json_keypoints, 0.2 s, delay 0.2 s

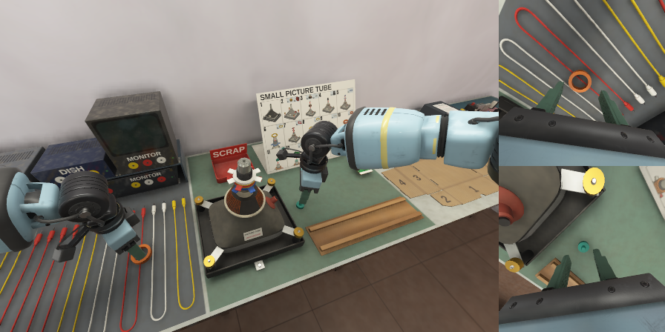R 568 -171 70, -1 0 -100, 98 -18 -1, 43. L 413 300 60, 0 1 -100, 67 74 1, 67. Base. Head 0 44. Camera 196 -1 555, 72 0 -70, -1 -100 0
{"right": {"points": [569.6, -171.3, 189.9, 537.3, -165.1, 70.4, 598.9, -176.6, 69.6]}, "left": {"points": [413.1, 299.0, 179.9, 442.3, 331.7, 60.2, 384.2, 267.5, 59.7]}, "base": [0.0, 0.0, 0.000], "head": [-0.006, 0.772]}

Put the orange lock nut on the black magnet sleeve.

{"right": {"points": [570.7, -175.1, 178.6, 538.5, -168.2, 59.1, 599.8, -181.0, 58.2]}, "left": {"points": [413.2, 298.8, 180.0, 442.4, 331.6, 60.2, 384.3, 267.4, 59.8]}, "base": [0.0, -0.1, 0.000]}
